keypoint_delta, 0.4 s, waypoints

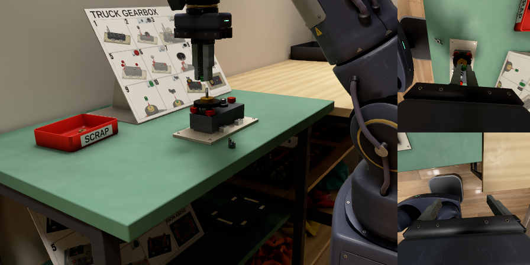R 383 45 946, 0 100 0, 62 0 78, 110. L 6 134 802, -1 100 0, -80 -1 60, 12. Camera 263, -1 31 95, 100 3 0

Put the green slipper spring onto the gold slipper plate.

R500500499500500501500500501 L505511503507499496500499502
